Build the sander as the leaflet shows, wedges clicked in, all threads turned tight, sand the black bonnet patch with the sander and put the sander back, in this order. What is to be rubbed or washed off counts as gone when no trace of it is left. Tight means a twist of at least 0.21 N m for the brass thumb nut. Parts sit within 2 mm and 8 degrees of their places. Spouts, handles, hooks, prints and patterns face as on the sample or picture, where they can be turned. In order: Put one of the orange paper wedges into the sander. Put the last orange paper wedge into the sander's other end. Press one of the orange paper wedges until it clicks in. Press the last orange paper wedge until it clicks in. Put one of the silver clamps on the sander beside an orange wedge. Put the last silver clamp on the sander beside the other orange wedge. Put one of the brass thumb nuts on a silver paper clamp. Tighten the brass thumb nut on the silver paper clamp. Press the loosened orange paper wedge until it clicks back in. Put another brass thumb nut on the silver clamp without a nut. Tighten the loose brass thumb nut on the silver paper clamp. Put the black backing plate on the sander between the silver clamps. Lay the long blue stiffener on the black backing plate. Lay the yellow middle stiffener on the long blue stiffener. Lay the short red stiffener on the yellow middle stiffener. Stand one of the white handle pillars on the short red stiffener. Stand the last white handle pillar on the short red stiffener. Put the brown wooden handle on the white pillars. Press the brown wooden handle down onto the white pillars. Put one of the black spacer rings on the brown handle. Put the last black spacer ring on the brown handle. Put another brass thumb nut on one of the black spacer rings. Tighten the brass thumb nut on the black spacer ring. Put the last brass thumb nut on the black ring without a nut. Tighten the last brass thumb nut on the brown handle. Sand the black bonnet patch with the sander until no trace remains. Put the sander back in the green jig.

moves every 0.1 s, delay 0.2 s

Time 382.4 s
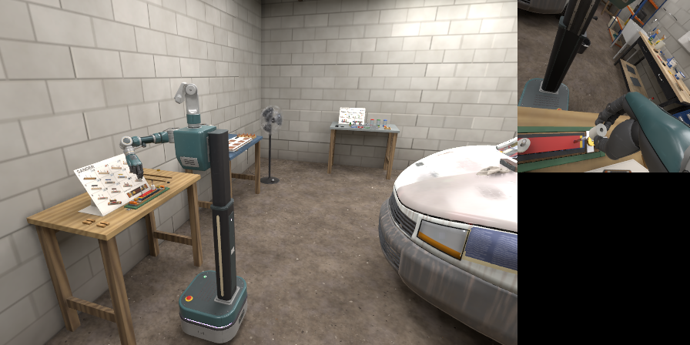C519 R314649660500600500567500426013t514531624i524559626m507558625r490543556l478542551e357599726

R499510499
hold
hold
R501499498
Rt504519494i498488496m499494497
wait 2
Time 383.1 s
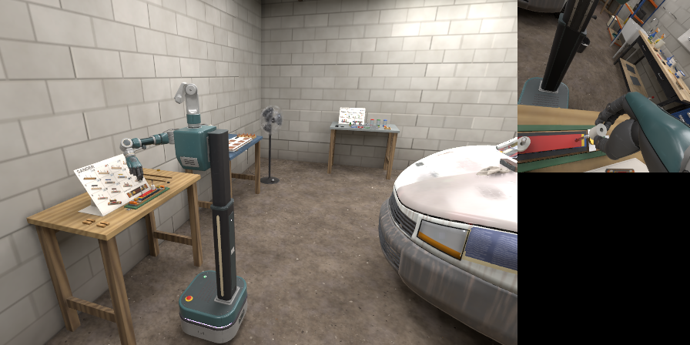C519 R314653660500600500567500425013t514531624i524559626m507558625r490543556l478542551e357601726

R500499499
hold
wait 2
R501506499501500499500
R500513499502500497500
R500515498
